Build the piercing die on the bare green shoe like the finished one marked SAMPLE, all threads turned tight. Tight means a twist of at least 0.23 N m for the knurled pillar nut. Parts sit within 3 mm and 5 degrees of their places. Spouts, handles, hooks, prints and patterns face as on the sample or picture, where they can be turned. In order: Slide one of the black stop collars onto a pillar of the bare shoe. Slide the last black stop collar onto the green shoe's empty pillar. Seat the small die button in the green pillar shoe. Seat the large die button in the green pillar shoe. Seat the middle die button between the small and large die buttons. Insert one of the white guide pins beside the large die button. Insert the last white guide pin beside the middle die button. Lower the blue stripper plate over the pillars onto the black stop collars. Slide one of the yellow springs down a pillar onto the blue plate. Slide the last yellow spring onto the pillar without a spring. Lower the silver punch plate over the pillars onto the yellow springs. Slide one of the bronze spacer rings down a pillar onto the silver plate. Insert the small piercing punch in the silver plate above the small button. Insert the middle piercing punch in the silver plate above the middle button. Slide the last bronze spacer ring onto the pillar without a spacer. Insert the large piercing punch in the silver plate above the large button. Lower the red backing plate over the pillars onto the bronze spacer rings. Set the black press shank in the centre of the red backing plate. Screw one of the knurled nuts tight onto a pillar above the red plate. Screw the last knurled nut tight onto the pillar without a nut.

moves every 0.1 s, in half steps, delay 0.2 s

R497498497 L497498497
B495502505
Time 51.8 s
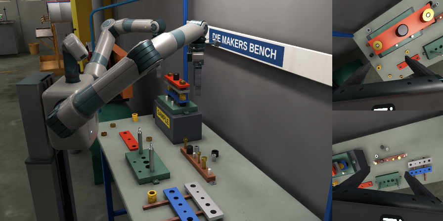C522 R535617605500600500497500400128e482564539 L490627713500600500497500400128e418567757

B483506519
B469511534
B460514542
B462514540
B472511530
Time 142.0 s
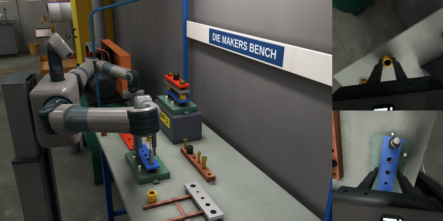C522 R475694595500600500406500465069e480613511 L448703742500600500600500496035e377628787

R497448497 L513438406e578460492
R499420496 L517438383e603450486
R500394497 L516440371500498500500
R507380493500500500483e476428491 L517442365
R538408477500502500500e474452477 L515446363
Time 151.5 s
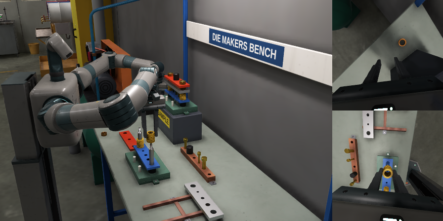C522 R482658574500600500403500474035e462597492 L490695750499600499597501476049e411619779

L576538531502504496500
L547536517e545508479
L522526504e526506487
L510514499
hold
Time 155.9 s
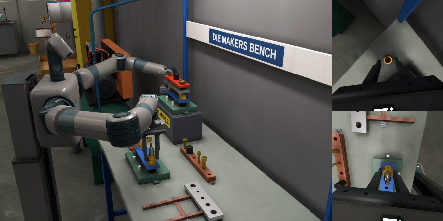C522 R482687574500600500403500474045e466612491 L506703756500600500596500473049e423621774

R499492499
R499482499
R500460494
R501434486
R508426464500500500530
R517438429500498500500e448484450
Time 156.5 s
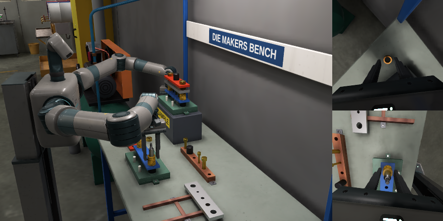C522 R483683573500600500403500474045e465610490 L506703756500600500596500473049e423621774

R532466400500496500500e436502437
R545500382500496500500
R562524383500494500500
R579538390
R592542402499496499500
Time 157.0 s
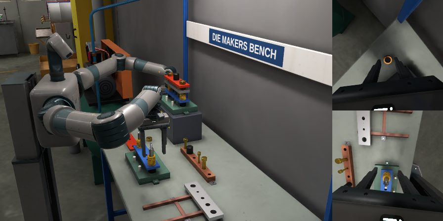C522 R488675558500600500404500472075e453611478 L506703756500600500596500473049e423621774

R602544413499496499500
R608544420499494499500e510518505
R614544426
R616542429497494497500
R618544431
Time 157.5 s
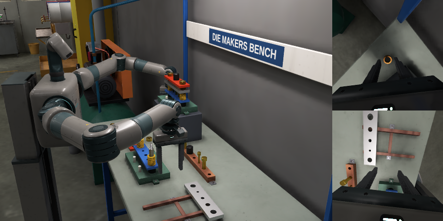C522 R508684539499600501405499469075e451616476 L506703756500600500596500473049e423621774

R609548436497496497500
R595552445
R570552459500498497500
R544546477500498497500
R520536490
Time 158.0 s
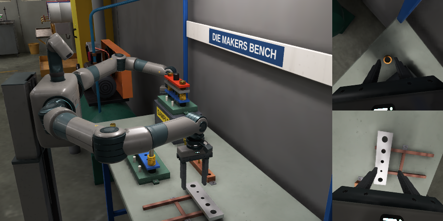C522 R529694525499600500406499467075e458621481 L506703756500600500596500473049e423621774

R509522498
hold
R500504500
hold
hold
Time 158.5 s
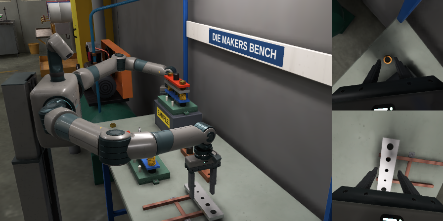C522 R534700523500600500406500466075e459623482 L506703756500600500596500473049e423621774

hold
hold
R499504501
R500510503
R501520501
R501528501
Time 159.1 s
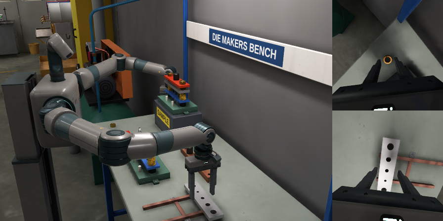C522 R534700523500600500406500466075e459623482 L506703756500600500596500473049e423621774

R501528501
R500524500
hold
R497506500
hold
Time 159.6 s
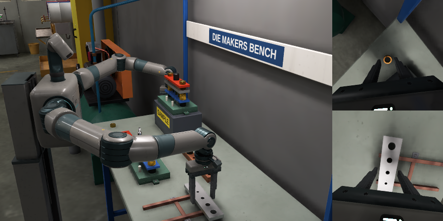C522 R534706524500600500406500466075e460626483 L506703756500600500596500473049e423621774

R497498500500500500460
R497498500500500500460
R497498500500500500460
R497498500500500500490
R497498500500500500490
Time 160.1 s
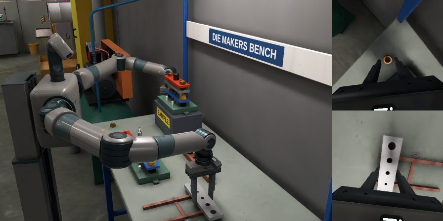C522 R534706524500600500406500466060e460626483 L506703756500600500596500473049e423621774

R497498500500500500490
hold
hold
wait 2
R499486499
R499470501
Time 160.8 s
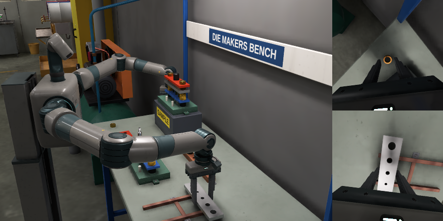C522 R534706524500600500406500466060e460626483 L506703756500600500596500473049e423621774

R497440505e500472503
R494406514e501460504
R479384537e504450507
R465370560e502448509
R451386586e506454513
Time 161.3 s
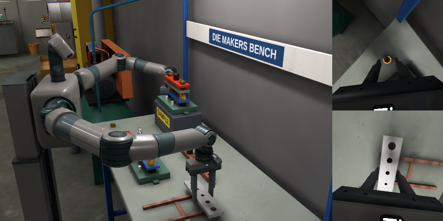C522 R534699524500600500406500466060e459621482 L506703756500600500596500473049e423621774

R441406603e512458519
R435426614e521468527
R432438619e526470533
R429442622e530464540
R427444623e533466543
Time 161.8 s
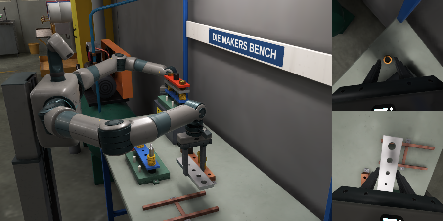C522 R524680542500600500406500466060e461613485 L506703756500600500596500473049e423621774

R427444623e535464549
R426446622e538464555
R419446617e536458559
R414446614e534454563
R403446605e529454560
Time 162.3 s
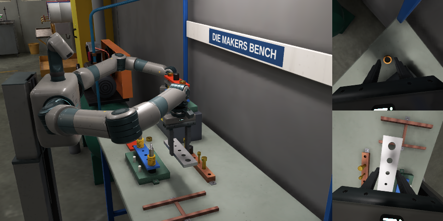C522 R512672564500600500406500466060e466608492 L506703756500600500596500473049e423621774

R395446596e524452557
R387448584e518452551
R381452574e513450548
R384466562e513458548
R396482549e512468543
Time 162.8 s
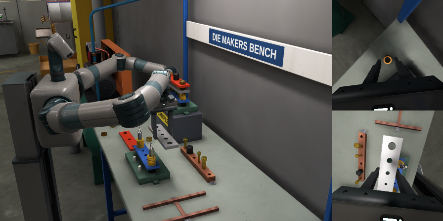C522 R493663585500600500406500466060e471598503 L506703756500600500596500473049e423621774

R427500532e512486532
R458514519e512500519
R481516506e508508509
R493510501e505508506
Re503504503
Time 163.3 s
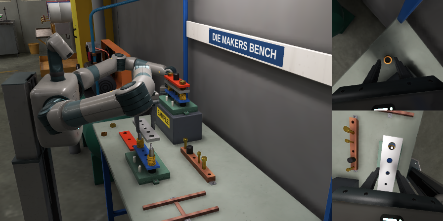C522 R475662595500600500406500466060e474593510 L506703756500600500596500473049e423621774

hold
hold
hold
hold
R497500497 L497508500
R496512496 L497520500
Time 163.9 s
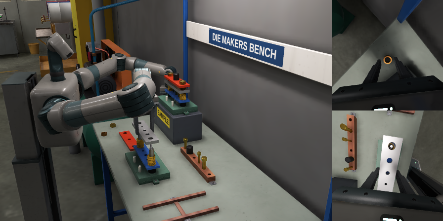C522 R475664595500600500406500466060e474594510 L506703756500600500596500473049e423621774

R496524496 L497530500
R497532497 L496530498
R496536498e510524505 L497522497
R496540498e510524505 L499510499500500500460
R496544498e511528504 L499502499500500500460
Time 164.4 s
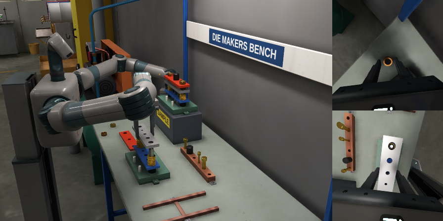C522 R475669595500600500406500466060e475596510 L506708756500600500596500473049e423623774

R497546497e510528502 L497498500500500500460
R497538497e510530505
R496526498e507520505
R496510498e504512504
Re501504501 L496496498500500500490
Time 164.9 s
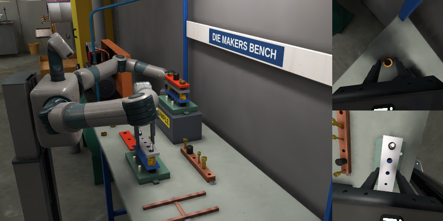C522 R475681595500600500406500466060e478603511 L506709756500600500596500473033e424624774

L496496498500500500490
L497496497500500500490
hold
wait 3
R497500497500500500510 L499484499
R497500497500500500509 L499468499
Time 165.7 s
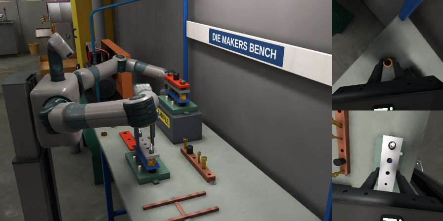C522 R474681595500600500406500466060e478604511 L506709756500600500596500473033e424624774

R497490497 L496438498
R499478499 L490412495
R504452499e492472499 L471390483
R514434498500500500462e487462498 L444386470500498500500
R547444496e490474498 L415404455500496500500
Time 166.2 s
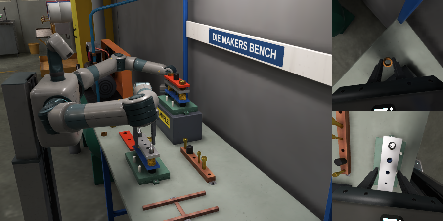C522 R475678595500600500406500466070e477602511 L505697756500600500596500473033e421620775

R585468494500502500500 L391428444501496501500
R617496493 L378452437500494503500e422490529
R631512491500504500500 L371466433e420496528
R637520491 L367474431499494501500e421502525
R637520491 L365478430499494501500e424508522
